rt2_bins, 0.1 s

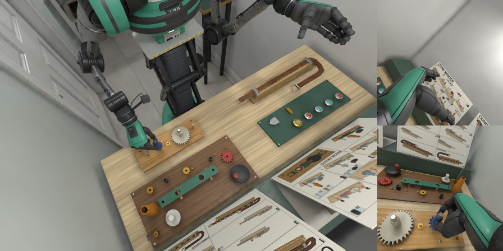R 376 -296 86, 14 31 -94, 93 -36 2, 6, tips 15 31 124, 16 60 125, 7 45 63, -10 42 56, -22 42 51. L 486 260 391, 80 -60 -5, -60 -80 -2, 96, tips 15 12 123, 21 -106 124, 4 -106 125, -13 -107 122, -28 -104 102. Base. Camera 684 -247 770, -40 14 -91, 51 86 -9

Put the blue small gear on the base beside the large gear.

0 128 128 126 128 128 128 255 128 128 128 128 128 128 128 128 128 128 128 128 128 128 128 128 128 128 128 128 128 0 128 128 128 128 128 128 128 128 128 128 128 128 128 128 128 128 128 128
